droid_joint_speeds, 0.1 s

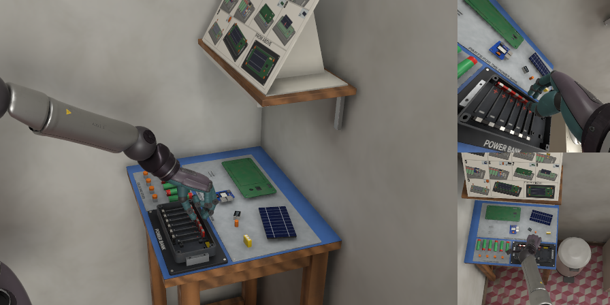R joints 0 15 1 107 -46 30 53, 561 -49 55, 0 -17 -99, 94 -34 6, 12, tips 15 34 124, 24 60 126, 7 60 125, -10 40 63, -21 40 59. Torso joints 485. Base. Camera -9 -928 771, 53 71 -47, 80 -60 0

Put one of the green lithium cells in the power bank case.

[0.01, -0.02, 0.01, -0.02, 0.04, 0.04, -0.05, 0.88, 0.000, 0.000, 0.000, 0.000, 0.000, 0.000, 0.000, 0.000, 0.000, 0.000, -0.001, 0.012, 0.000, 0.000, 0.000, 0.000, 0.000, 0.000, 0.00]
